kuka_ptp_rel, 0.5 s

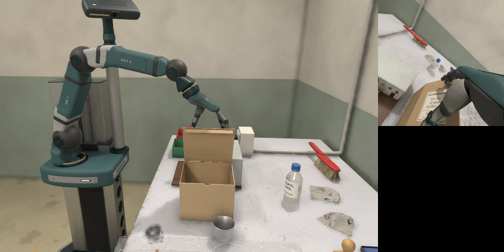R joints -80 15 85 43 0, 147 588 276, 0 -1 -100, 17 99 -1, 96, tips 15 -12 123, 21 106 124, 4 106 125. Torso joints 492. Camera 1028 596 582, -95 -8 -32, -9 100 0

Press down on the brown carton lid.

PTP_REL {A1 2.95, A2 1.32, A3 0.12, A4 -1.31, A5 0.09}
